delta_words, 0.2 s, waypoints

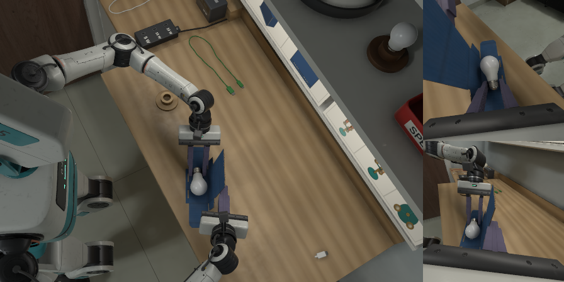R 163 1253 353, 8 54 84, 100 0 -10, 0. L 89 1355 445, 2 82 -57, -100 0 -3, 34. Base. Camera 1373, 9 92 38, 100 -10 0

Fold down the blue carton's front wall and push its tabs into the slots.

R left 42 up 23 away 6 ccw 5 L left 3 down 21 tipaway 1 tipleft 1 close 1 B500500500
